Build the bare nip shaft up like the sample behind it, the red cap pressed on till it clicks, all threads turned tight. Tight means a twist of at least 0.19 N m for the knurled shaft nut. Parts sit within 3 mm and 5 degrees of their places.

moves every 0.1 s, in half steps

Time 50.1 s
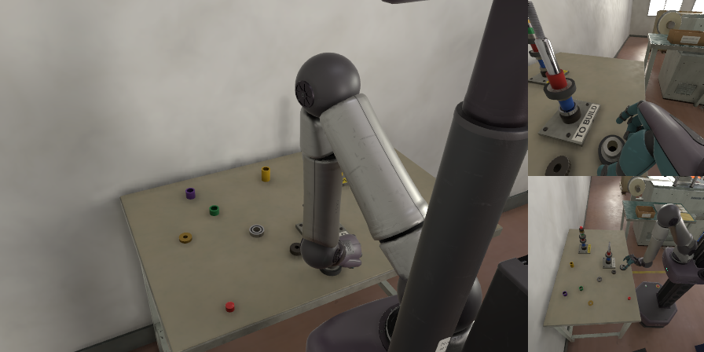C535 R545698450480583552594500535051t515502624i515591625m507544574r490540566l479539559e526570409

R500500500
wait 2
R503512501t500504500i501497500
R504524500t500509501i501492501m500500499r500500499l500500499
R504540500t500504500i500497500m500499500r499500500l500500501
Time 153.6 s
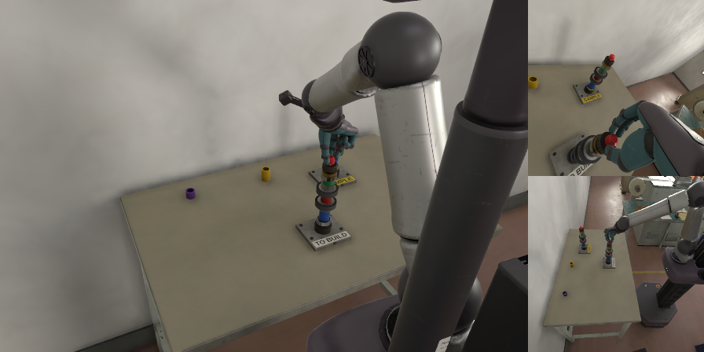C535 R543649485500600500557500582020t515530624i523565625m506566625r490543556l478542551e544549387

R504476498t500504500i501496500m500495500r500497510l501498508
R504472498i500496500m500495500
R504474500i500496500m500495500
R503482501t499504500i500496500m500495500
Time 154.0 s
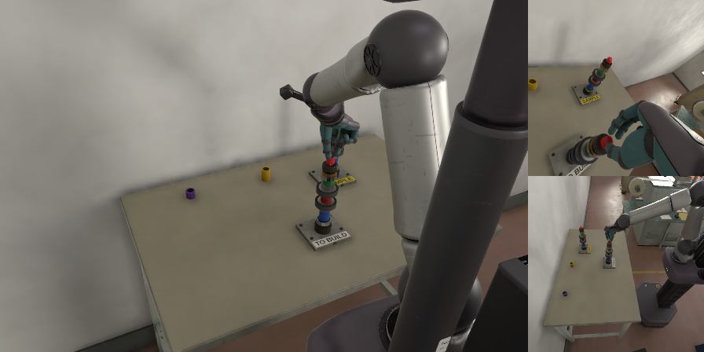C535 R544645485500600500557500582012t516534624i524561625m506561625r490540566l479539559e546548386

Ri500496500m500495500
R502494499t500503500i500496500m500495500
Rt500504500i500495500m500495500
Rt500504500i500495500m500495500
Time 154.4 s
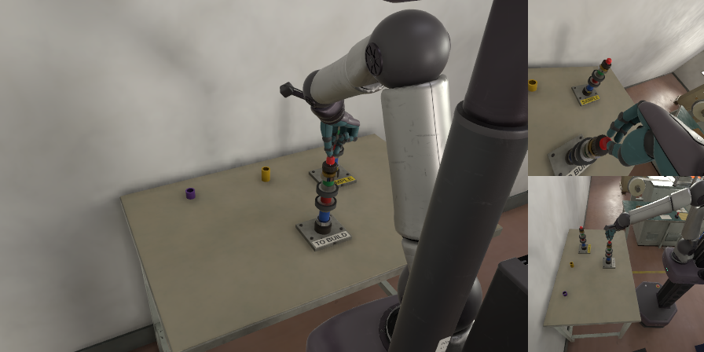C535 R544644485500600500557500582003t515538624i524556625m506556625r490540566l479539559e546548386

Rt500504500i500495500m500495500
R502504499m500499500
R502512499t501505498i499497499m500497498r500500499
R501520497t501511496i498495498m500494497r500500497l500500498
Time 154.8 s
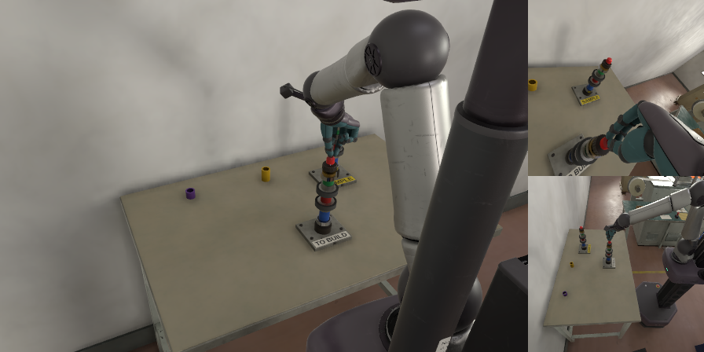C535 R544645485500600500557500582000t515542624i524552625m506552625r490540566l479539559e546548386

R501528497t501514495i498493498m500493497
R501528497t500505499i500497499m500497499r500500497l501500497
R503530497m500499500r500500497l500500498e497508517
R504534498t501506498r500500497l500500498
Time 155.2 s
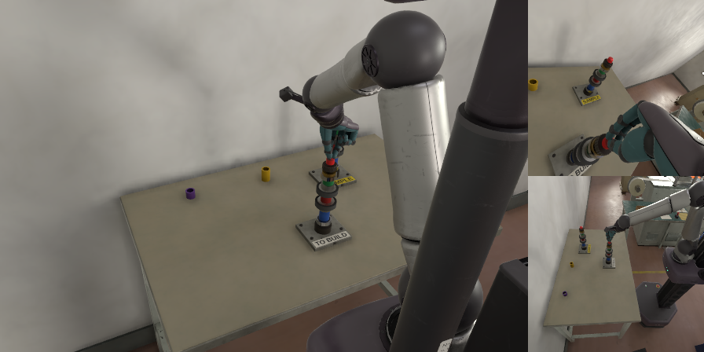C535 R543647485500600501557499582000t515542624i524551625m506549623r490540562l479540556e545549387

Rr500501498l500501498
R504528498
R504520498
R504510498
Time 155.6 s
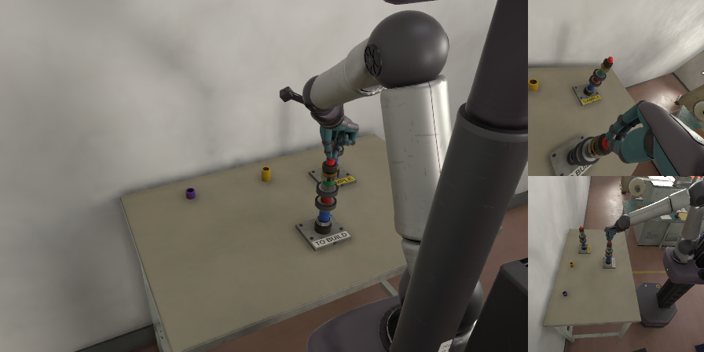C535 R543647485500600501557499582000t515542624i524551625m506549623r490541560l479541554e546549387

R504496498
R504488498
R504482498l500500501
R504482498t500507498i499497499m500498499
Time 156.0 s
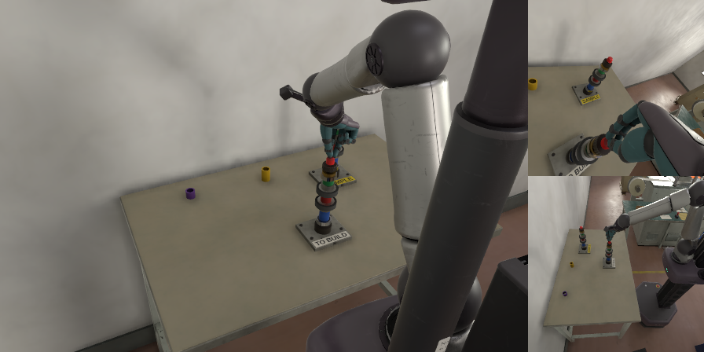C535 R544646485500600500557500582000t516543624i524551625m506550625r490541560l479541554e547548386

Rt500508497r499501499l500500499
Rt501509497i498496498m499496498
Rt501510496i498495498r500501498l500500498
Rt501511496i498494498m499495498r500501498
Rt501512496r500501498l500501498
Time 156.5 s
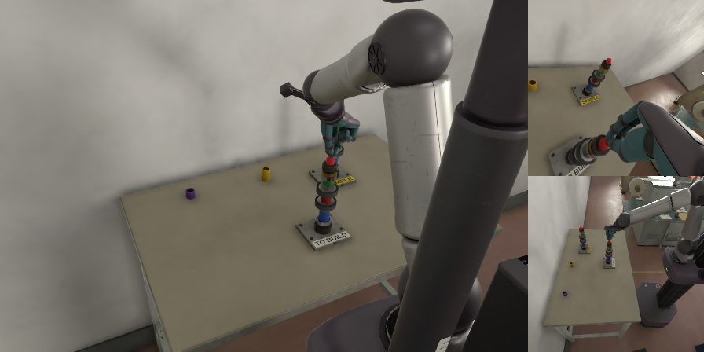C535 R544644485500600500557500582000t515544623i523551625m506550625r490542558l478541553e547548386

R502496499m500495497
R500484496501500502500t501502498i500502499m501503499r500500501l500500501
R494470492503500505500t500483501i503517502m501519502l501498504
R475458479508500514500t499471501i502527501m500522501r500499505l501498506
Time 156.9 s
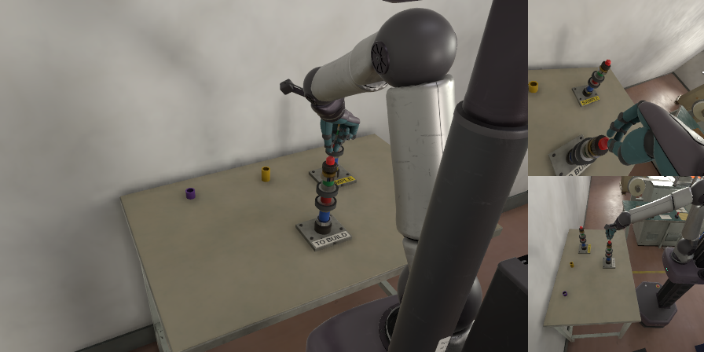C535 R543642485499600501557500582010t516536624i525561627m507561626r490542559l478540555e548547385

R453452464515500524500t499473501i500523500m500524501l500499503
R440456455520500530500l500500502
R439462453521500532500r500500502l500500502
R449472462518500525500r500500502
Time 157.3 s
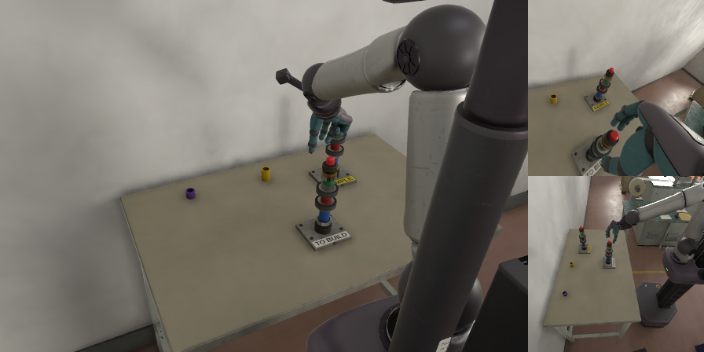C535 R533635479484598511557500582049t515515624i524579626m507579626r490541563l478539558e553544375

R463482473513500518500r500500502
R480490485r500500502l501500501
hold
Rr500499501
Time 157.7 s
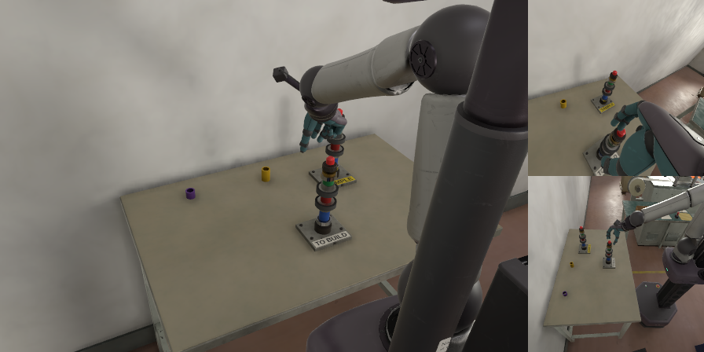C535 R529633476478596516557500582050t515514624i524579626m507580626r490541566l479539559e555543371

R501498497501500502500r500499501
hold
hold
hold
hold
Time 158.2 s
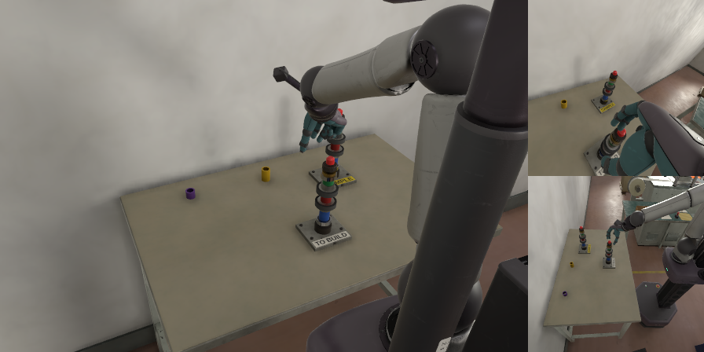C535 R529633476478596516557500582050t515514624i524579626m507580626r490540566l479539559e555543371

hold
hold
hold
hold
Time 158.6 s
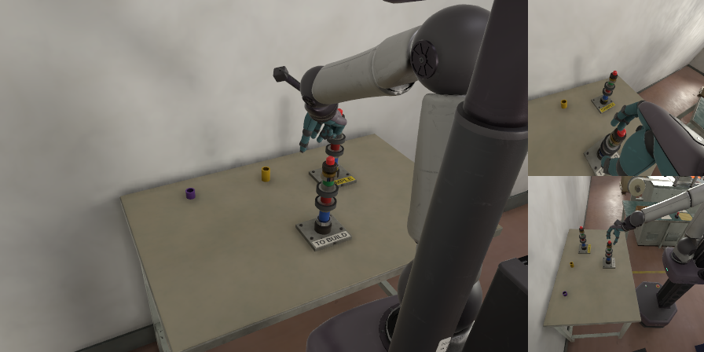C535 R529633476478596516557500582050t515514624i524579626m507580626r490540566l479539559e555543371

done
